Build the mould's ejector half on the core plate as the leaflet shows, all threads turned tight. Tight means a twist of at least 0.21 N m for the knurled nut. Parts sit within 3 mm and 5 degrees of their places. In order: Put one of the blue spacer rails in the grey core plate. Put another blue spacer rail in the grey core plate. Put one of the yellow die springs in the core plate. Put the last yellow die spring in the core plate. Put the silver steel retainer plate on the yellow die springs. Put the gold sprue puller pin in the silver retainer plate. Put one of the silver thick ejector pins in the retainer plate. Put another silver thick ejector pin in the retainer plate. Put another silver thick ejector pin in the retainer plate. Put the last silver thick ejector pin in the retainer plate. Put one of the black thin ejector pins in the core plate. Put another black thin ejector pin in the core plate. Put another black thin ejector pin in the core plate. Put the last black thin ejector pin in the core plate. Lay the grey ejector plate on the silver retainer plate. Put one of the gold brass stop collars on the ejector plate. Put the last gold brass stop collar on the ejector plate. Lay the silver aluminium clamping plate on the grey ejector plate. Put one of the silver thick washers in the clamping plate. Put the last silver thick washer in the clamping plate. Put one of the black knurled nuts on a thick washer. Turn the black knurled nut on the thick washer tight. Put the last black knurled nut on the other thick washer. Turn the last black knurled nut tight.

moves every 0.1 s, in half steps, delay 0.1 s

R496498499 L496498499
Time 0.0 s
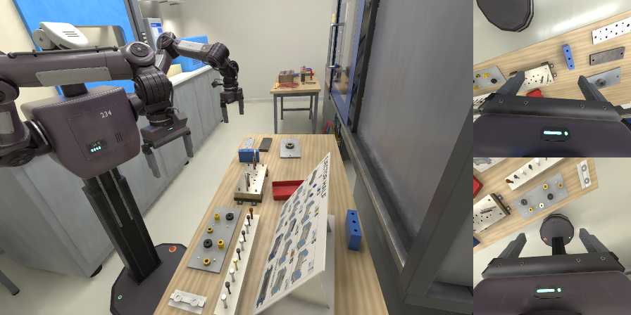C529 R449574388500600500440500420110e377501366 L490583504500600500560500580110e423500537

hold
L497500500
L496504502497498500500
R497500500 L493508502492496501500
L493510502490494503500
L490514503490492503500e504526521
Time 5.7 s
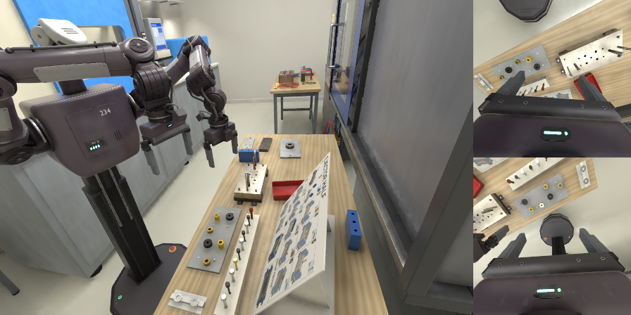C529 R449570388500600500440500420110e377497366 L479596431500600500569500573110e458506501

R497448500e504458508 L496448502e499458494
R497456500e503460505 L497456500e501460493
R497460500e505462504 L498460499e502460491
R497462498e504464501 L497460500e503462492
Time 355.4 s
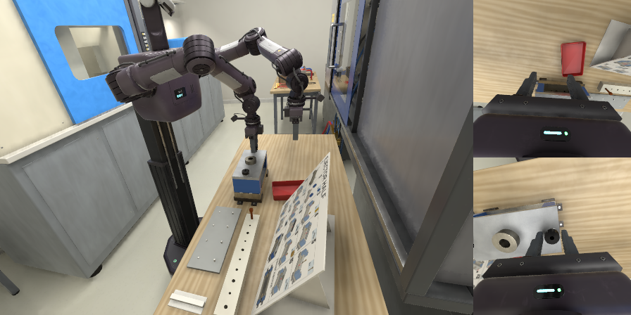C529 R510618485500600500521500598037e471507437 L553595465500600500476500403061e522506530

R497498500500392500500e500502500
R496498499500394500500e500500500
R496498499500394500500e501504498
R498500499500392500500e501506498
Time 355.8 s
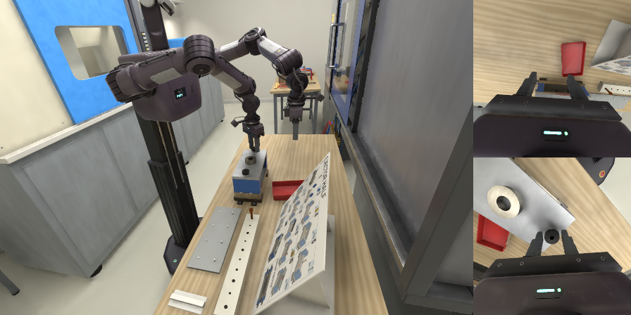C529 R510618485500600499442501581037e471507437 L553595465500600500476500403061e522506530

R498500499502392501500e500500500
R496498499502392501500e500500500
R496498499500392500500e500500500
R497498500500392500500e501498506
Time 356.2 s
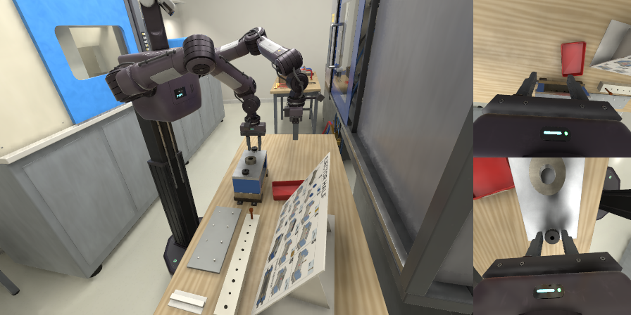C529 R510618485500600500401500512037e471507437 L553595465500600500476500403061e522506530

R497498500500392500500e501498506
R498498499500394500500
R497498498500422500500
R496498499500466500500
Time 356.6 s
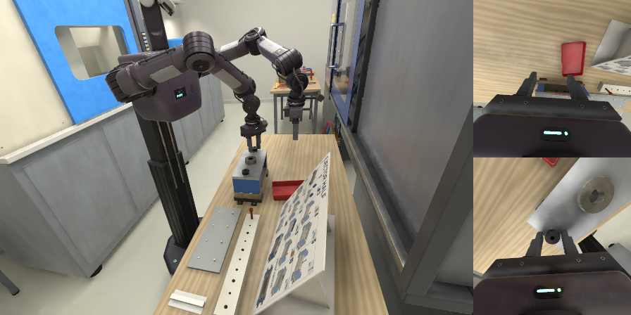C529 R510618485500600500422500438037e470505438 L553595465500600500476500403061e522506530

R496500499500492500500
hold
R498498499500500500485
hold
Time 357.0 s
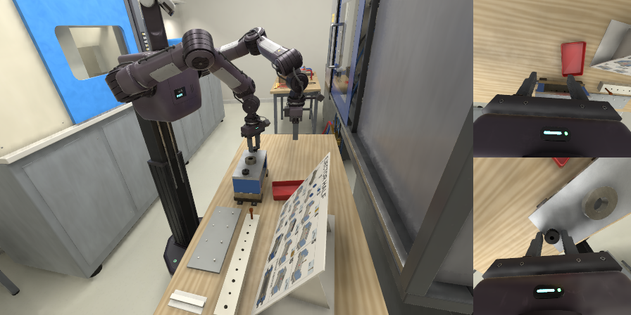C529 R510618485500600500428499431037e470504440 L553595465500600500476500403061e522506530

hold
hold
hold
hold
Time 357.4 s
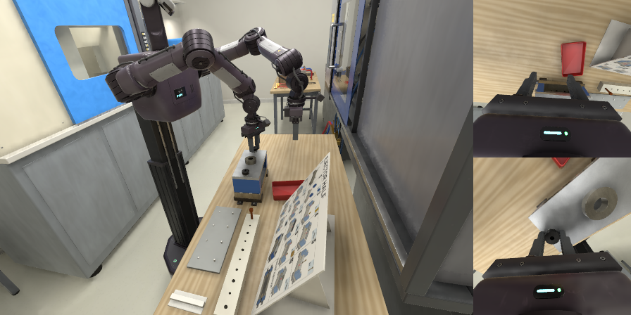C529 R510618485500600500428499431029e470504440 L553595465500600500476500403061e522506530

R497498500501502498500
R497498500501530498500
R497500500500572500500
R497500500500600500500
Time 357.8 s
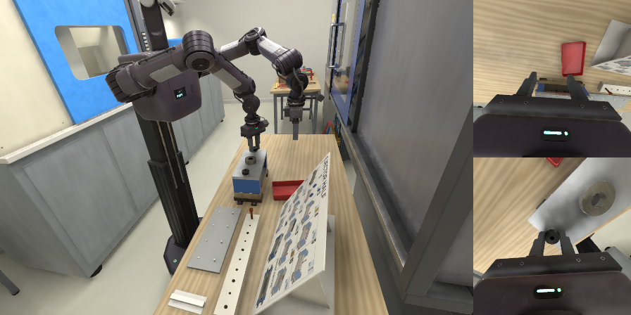C529 R510618485500600500417500445029e470504439 L553595465500600500476500403061e522506530

R497500500500608500500
R497500500500608500500
R497500500500608500500
R497500500500606500500
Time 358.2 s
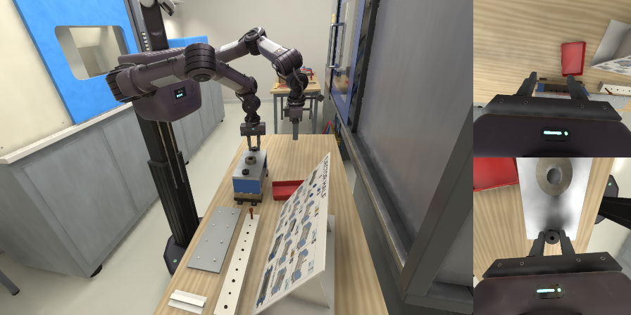C529 R510618485500600500403500523029e471512434 L553595465500600500476500403061e522506530

R497500500500606500500
R497500500500608497500
R497500500498608499500e501520493
R497500500500608500500e500510503
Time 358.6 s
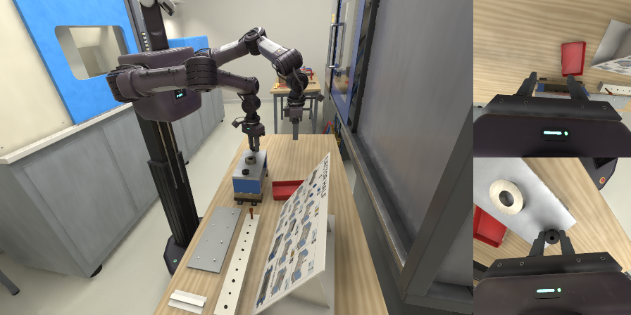C529 R510618485500600500451500587029e471520430 L553595465500600500476500403061e522506530

R497500500500608500500e500502497
R497500500500606500500e500498500
R498500499498606499500e501502498
R498500499498608499500e502502501
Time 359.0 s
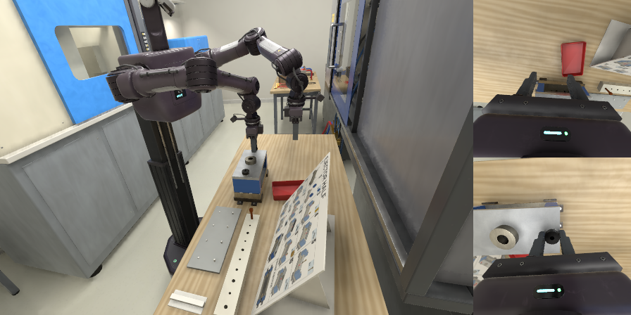C529 R510618485500600500530500595029e471520430 L553595465500600500476500403061e522506530

R498500499500608500500e500502503
R498500499500608500500e500500503
R498500499498608499500e500500500
R498500499498608499500e501504498
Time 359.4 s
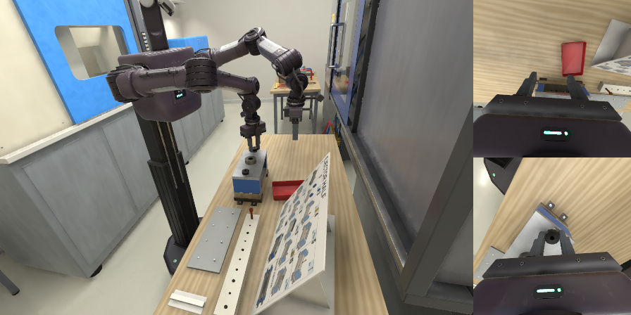C529 R510618485500600500591500542029e471521430 L553595465500600500476500403061e522506530

R496498502500608500500e502500501
R497498500500496500500e500502497
Re500504500
hold
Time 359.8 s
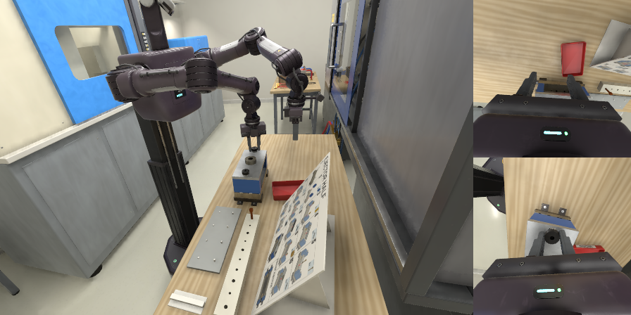C529 R510618485500600500599500513029e471521430 L553596465500600500476500403061e522506530

hold
hold
R497498500500530500500e500498497
R496498499500560500500e500498500
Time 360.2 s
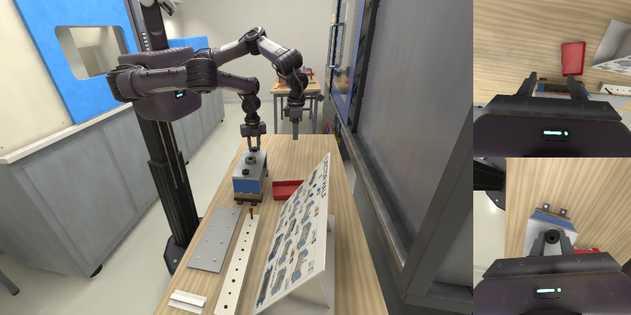C529 R510618485500600500599500511029e471521430 L553595465500600500476500403061e522506530

R497498498500572500504
R496498499500572500500e500496500
R497498500500562500500
R497498500500546500500
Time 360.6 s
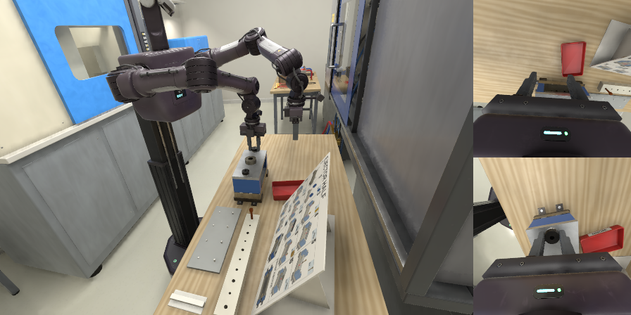C529 R510618485500600500592500460029e471520430 L553595465500600500476500403061e522506530

R497498500500528500500
hold
hold
hold
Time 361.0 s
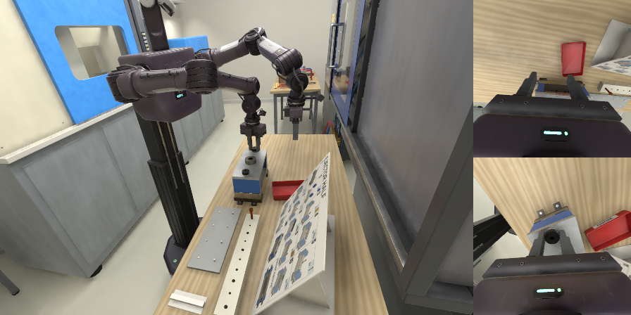C529 R510618485500600500584500446029e471522430 L553595465500600500476500403061e522506530

hold
R497498500500502500515
hold
hold
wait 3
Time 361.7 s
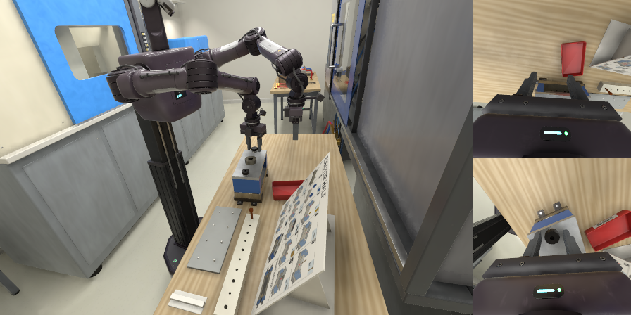C529 R510618485500600500584500446044e471522430 L553595465500600500476500403061e522506530

R497490498
R497476498e498478499
R492458494e493454492
R482440484e487446482
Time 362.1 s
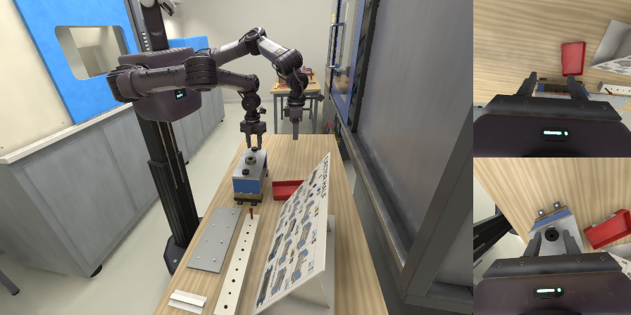C529 R510615485500600500584500445044e471519430 L553595465500600500476500403061e522506530

R471436466e476442463
R454446445e464442446
R442458431e454456430
R434464425e445470421
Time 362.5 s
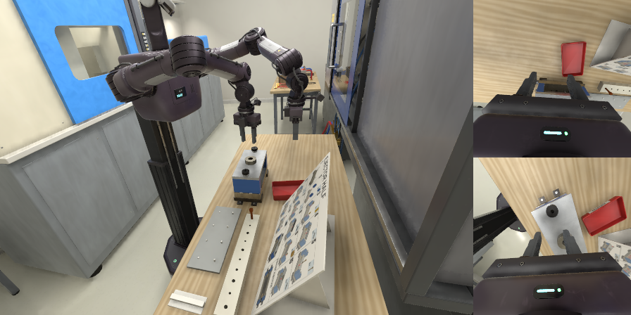C529 R503602476500600500584500445044e465506422 L553595465500600500476500403061e522506530

R434466425500500500500e440478424
R439468429e436482429
R449474442500498500500e442486444
R464482461e458484466
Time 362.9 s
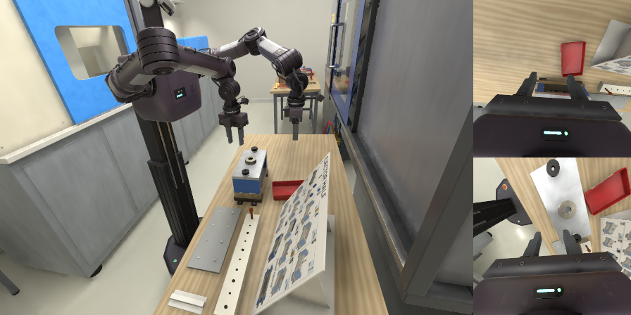C529 R489595460501600500584500446044e452500405 L553595464500600500476500403061e522506530

R479490478e477484487
hold
hold
R499500502
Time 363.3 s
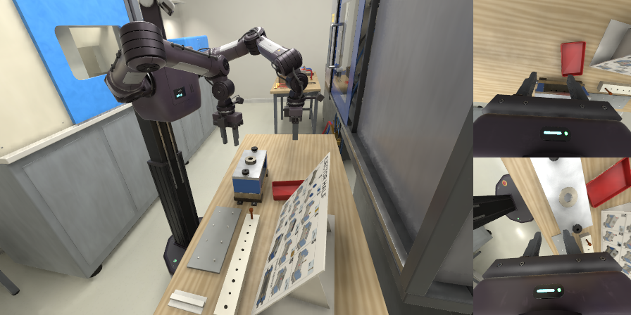C529 R486593456501600500584500446044e445497400 L553595464500600500476500403061e522506530

hold
hold
L496498502
hold
hold
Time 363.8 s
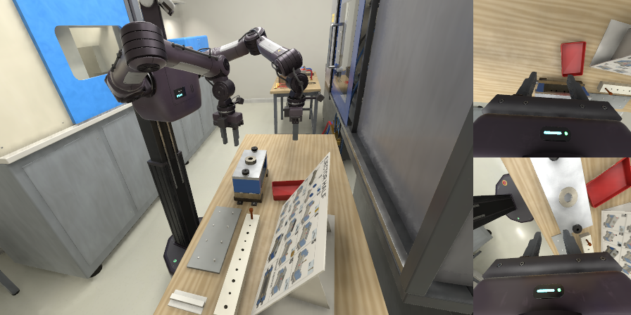C529 R486593455500600500584500446044e445497400 L553595464500600500476500403061e522506530

hold
hold
hold
hold
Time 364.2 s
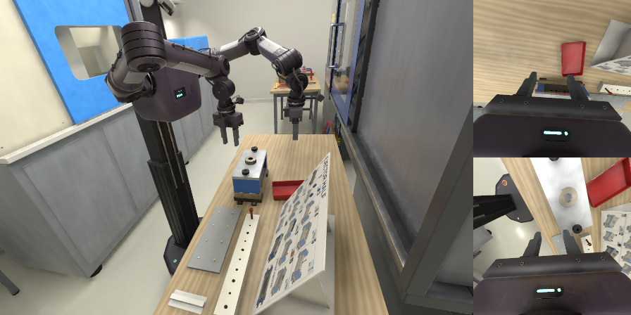C529 R486593456500600500584500446044e445497400 L553595465500600500476500403061e522506530

hold
hold
hold
hold
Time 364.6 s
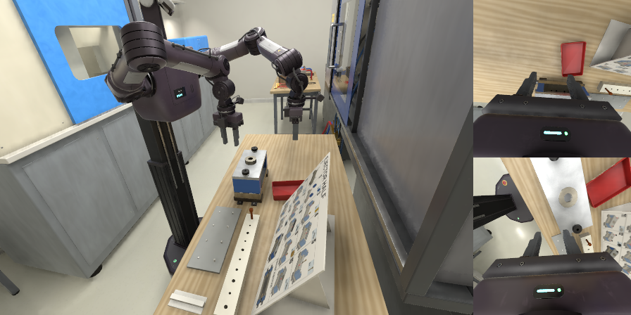C529 R486593456500600500584500446044e445497400 L553595464500600500476500403061e522506530

done
